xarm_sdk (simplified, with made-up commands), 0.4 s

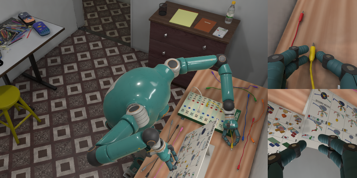R 369 -398 1079, 46 21 -87, -49 87 -5, 22, tips 0 -20 145, 12 19 147, -12 19 147. L 599 63 782, 42 -66 -63, -89 -15 -44, 14, tips 0 16 145, 12 -15 147, -12 -16 147. Base. Camera 491 -1016 2193, -33 61 -72, 88 48 0
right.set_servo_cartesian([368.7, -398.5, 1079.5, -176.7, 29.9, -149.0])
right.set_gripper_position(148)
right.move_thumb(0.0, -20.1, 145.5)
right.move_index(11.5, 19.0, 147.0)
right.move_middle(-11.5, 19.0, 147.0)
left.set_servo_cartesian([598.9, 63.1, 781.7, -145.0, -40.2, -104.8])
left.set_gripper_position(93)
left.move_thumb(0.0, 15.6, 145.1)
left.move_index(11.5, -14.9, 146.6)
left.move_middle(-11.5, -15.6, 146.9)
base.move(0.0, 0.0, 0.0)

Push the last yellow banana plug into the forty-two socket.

right.set_servo_cartesian([368.6, -397.9, 1080.1, -176.7, 29.9, -148.9])
right.move_thumb(0.0, -19.9, 145.9)
right.move_index(11.5, 18.7, 147.1)
right.move_middle(-11.5, 18.7, 147.1)
left.set_servo_cartesian([600.2, 62.5, 770.4, -145.0, -40.3, -104.4])
left.set_gripper_position(14)
left.move_thumb(0.0, 12.5, 145.2)
left.move_index(11.5, -5.5, 146.1)
left.move_middle(-11.5, -11.8, 146.1)
